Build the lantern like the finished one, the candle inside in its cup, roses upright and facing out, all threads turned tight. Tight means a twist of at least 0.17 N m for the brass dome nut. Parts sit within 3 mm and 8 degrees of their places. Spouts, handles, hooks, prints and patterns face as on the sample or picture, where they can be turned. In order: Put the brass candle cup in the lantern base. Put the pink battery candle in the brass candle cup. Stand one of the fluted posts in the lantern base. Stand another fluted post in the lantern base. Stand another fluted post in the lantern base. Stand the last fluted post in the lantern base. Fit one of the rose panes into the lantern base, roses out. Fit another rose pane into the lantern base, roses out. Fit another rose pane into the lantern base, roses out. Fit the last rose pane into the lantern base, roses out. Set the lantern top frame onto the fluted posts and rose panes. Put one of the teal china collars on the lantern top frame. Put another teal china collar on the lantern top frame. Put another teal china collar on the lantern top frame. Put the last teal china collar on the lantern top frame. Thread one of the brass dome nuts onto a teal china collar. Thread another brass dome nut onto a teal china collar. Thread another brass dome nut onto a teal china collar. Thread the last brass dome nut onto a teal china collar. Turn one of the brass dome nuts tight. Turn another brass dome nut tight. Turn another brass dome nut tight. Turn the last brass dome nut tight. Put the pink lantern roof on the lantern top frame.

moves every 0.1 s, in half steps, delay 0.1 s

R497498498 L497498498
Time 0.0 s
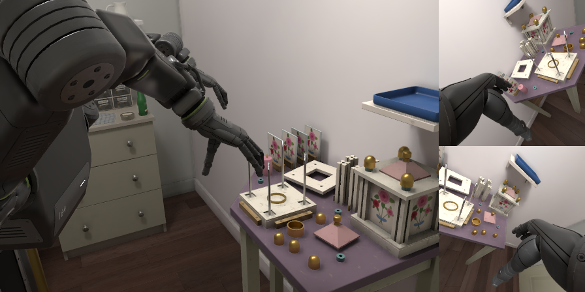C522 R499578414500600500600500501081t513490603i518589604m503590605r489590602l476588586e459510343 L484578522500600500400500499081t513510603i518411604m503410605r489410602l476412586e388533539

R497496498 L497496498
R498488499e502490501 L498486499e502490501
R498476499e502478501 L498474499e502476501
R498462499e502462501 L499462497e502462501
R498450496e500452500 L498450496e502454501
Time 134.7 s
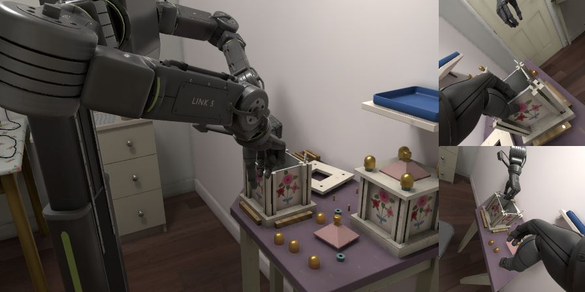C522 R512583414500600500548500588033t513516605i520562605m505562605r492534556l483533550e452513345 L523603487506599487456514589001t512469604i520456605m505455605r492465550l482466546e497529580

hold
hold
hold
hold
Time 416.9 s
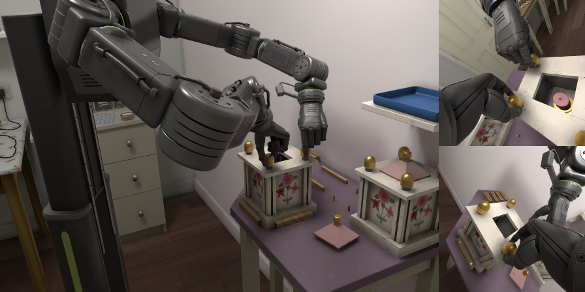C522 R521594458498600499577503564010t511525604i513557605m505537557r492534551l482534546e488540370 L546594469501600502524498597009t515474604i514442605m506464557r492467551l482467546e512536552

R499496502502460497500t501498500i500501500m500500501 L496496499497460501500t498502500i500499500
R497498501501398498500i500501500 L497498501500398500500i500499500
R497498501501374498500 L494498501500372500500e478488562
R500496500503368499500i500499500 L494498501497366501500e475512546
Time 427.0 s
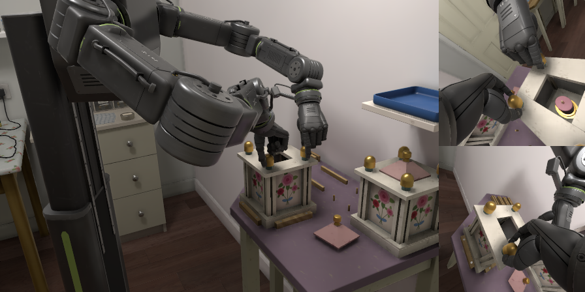C522 R521595459499600498552503586012t512523604i514559605m505536560r492534553l482533548e488538369 L546595470501600503491497600013t513477604i512440605m506464558r492467552l482467547e512534554

R507494500504366498500i499501500 L495496497494364498500t500498500i500505500m499500505r500499504l500500503
R506492502506362499500t501509498i500491498m500500501r500500501l500500501 L501494496495360497500
R499492504507414500500t502519494i502481494m500500498r500500498l501500498 L502494497496412495500i500503500m500499502
R498494503504502501500t502523492i503477492m500500497 L503494499498500496500t500495499i501507498m500499500
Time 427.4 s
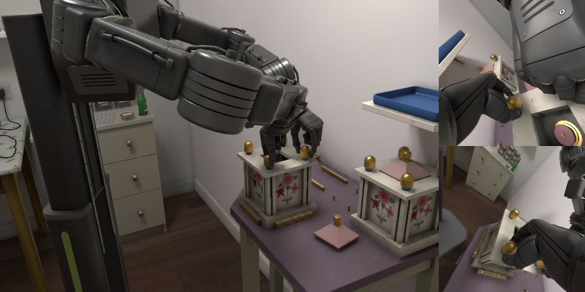C522 R522595458501600498479502598009t513525604i513558605m505536562r492534555l482533550e495530373 L545595469498600502425498567011t512477604i512442606m505464562r492466555l482467550e509540557

R496496502502578501500t502521492r500500497 L499498502498578499500t502484495i502514495m500500498r500500497l500500498
R494496501500618500500t502522492m500500497l501500498e463506461 L498498503500618500500t502479493i503518494m500500497
R493496503503630499500r500500498 L501496503497630501500t502478492i503520493
R495496504504634498500m500500497r500500498l500500498 L503494502497632501500i504521493m500500497r500500498l501500498
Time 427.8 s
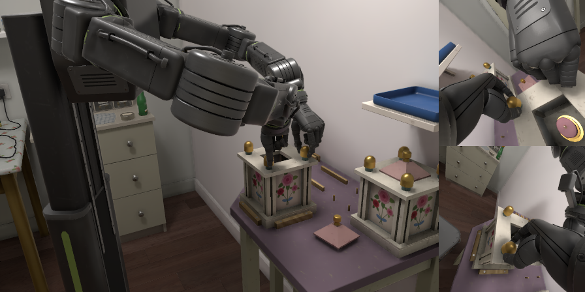C522 R522595458499600497516503599008t511526604i513556605m505536558r492534552l483533547e493529371 L545595469499600502456498590008t513474604i512443605m505464560r492466553l482467548e509538558

R498494503504638498500t503512496i502488497m500500499r500500499l500500499 L503494499496636499500t501489497i502513497m500500499r500500499l500500499
R501494503503642495500t502501500i500499500m500500501r500500501l500500501 L501494498494640501500t499500500i500501500m500500501r500500501l500500501
R503494502503604495500t502499500i500501500 L499494497493602503500t498502500i499500500m500500502
R502494501503520495500t502498500i500501500m500500502 L497494498494518501500t498502500i500499500l500500501
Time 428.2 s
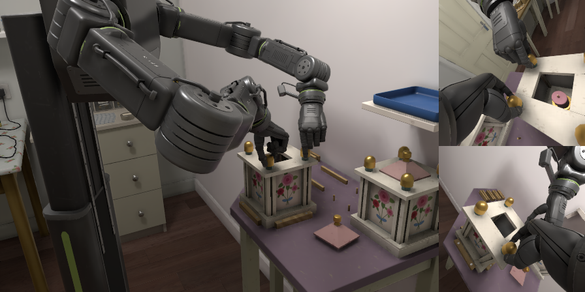C522 R521595458498600499580502560009t510525604i513557605m505536557r492533551l482533546e488541370 L546595469501600502530498595009t515475604i512442605m505464559r492466553l482467548e513536551

R499498502501438498500t502499500i500502500 L497496501497436501500t499502500e490486541
R496500502498386499500t502500500i500501500 L496498502501388498500
R497498501500370500500i500499500 L494498501498370499500e479492558
R501496498503366499500 L494496498496368499500
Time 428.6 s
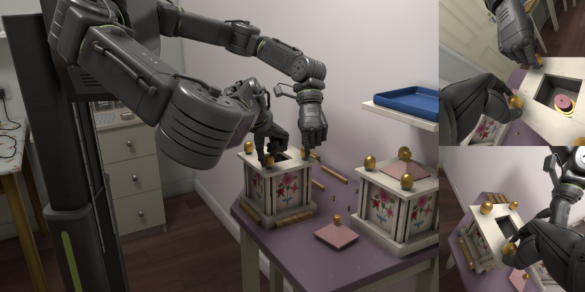C522 R521595459499600498558502581012t512523604i513559605m505536558r492533552l482533547e488539370 L546595469501600503499497600012t513477604i513440605m505464560r492466553l482467548e513534553

R507494497503366499500 L495496497496366499500i500501499
R507492500504364501500 L498494496497362498500
R502492504506372502500 L501494498496370495500e491552470
R498492506506410502500i500498499 L503494499496408495500
